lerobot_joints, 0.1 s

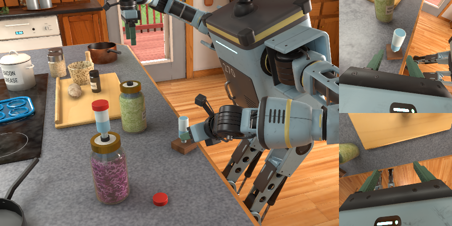R joints 139 52 -90 103 -69 107 -126, 448 -277 263, 0 -1 -100, 1 -100 1, 94. L joints 93 89 -84 131 127 -41 -60, 367 237 83, 18 -80 -58, -98 -22 -1, 62. Torso joints 444. Base. Camera 668 1030 592, -24 -86 -46, -96 29 -3
{"right_j1.pos": 139.5, "right_j2.pos": 52.0, "right_j3.pos": -89.6, "right_j4.pos": 102.9, "right_j5.pos": -68.5, "right_j6.pos": 107.2, "right_j7.pos": -126.1, "right_grip.pos": 85, "left_j1.pos": 93.2, "left_j2.pos": 89.1, "left_j3.pos": -83.6, "left_j4.pos": 130.6, "left_j5.pos": 127.2, "left_j6.pos": -41.1, "left_j7.pos": -60.2, "left_grip.pos": 57, "t1.pos": 443.8, "forward.pos": 0.0, "left.pos": 0.0, "turn_left.pos": 0.0}

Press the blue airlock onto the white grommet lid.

{"right_j1.pos": 139.4, "right_j2.pos": 51.9, "right_j3.pos": -89.6, "right_j4.pos": 102.8, "right_j5.pos": -68.6, "right_j6.pos": 107.2, "right_j7.pos": -126.2, "right_grip.pos": 85, "left_j1.pos": 92.3, "left_j2.pos": 86.1, "left_j3.pos": -84.0, "left_j4.pos": 131.1, "left_j5.pos": 123.0, "left_j6.pos": -38.4, "left_j7.pos": -56.1, "left_grip.pos": 57, "t1.pos": 443.8, "forward.pos": -0.2, "left.pos": 0.1, "turn_left.pos": 0.0}
